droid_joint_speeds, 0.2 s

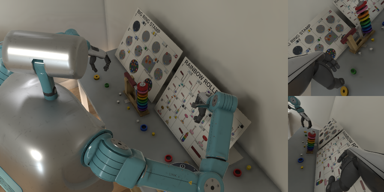R joints 52 47 -29 97 80 -79 2, 519 -230 1002, -17 26 -95, 82 57 0, 32, tips 16 14 109, 15 80 109, 7 44 74. L joints 53 62 -53 92 79 -50 -9, 534 335 891, -2 -5 -100, -87 50 -1, 32, tips 15 -23 124, 24 -70 125, 6 -70 125. Torso joints 310. Base. Camera -254 -628 1975, 53 45 -72, 66 -75 1

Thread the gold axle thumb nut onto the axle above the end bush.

[0.00, 0.00, 0.00, 0.00, 0.00, 0.00, 0.00, 0.66, 0.000, 0.000, 0.000, 0.000, 0.000, 0.000, 0.000, 0.000, 0.000, -0.20, -0.06, 0.03, -0.54, 0.38, 0.20, -1.00, 0.65, 0.000, 0.000, 0.000, 0.000, 0.000, 0.000, 0.000, -0.005, 0.001, 0.000, 0.000, 0.000, 0.00]
